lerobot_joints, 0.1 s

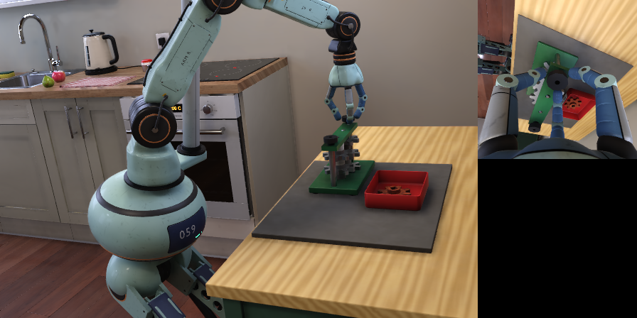R joints -51 22 89 -10 62 51, 325 399 170, 0 0 -100, 100 8 0, 42, tips 0 -29 147, 25 14 147, -25 15 147. Torso joints 161. Base. Camera 1054 -973 587, -61 73 -31, 79 60 -12
{"j1.pos": -50.9, "j2.pos": 22.3, "j3.pos": 89.1, "j4.pos": -9.6, "j5.pos": 61.8, "j6.pos": 50.6, "grip.pos": 30, "thumb_x.pos": 0.0, "thumb_y.pos": -29.1, "thumb_z.pos": 146.8, "index_x.pos": 25.4, "index_y.pos": 14.5, "index_z.pos": 146.7, "middle_x.pos": -25.0, "middle_y.pos": 15.1, "middle_z.pos": 147.1, "t1.pos": 161.4, "forward.pos": 0.0, "left.pos": 0.0, "turn_left.pos": 0.0}

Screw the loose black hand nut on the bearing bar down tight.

{"j1.pos": -50.9, "j2.pos": 22.4, "j3.pos": 89.1, "j4.pos": -9.6, "j5.pos": 61.9, "j6.pos": 20.5, "grip.pos": 30, "thumb_x.pos": 0.0, "thumb_y.pos": -29.2, "thumb_z.pos": 146.7, "index_x.pos": 24.8, "index_y.pos": 14.0, "index_z.pos": 146.6, "middle_x.pos": -24.4, "middle_y.pos": 14.5, "middle_z.pos": 147.0, "t1.pos": 161.4, "forward.pos": 0.0, "left.pos": 0.0, "turn_left.pos": 0.0}
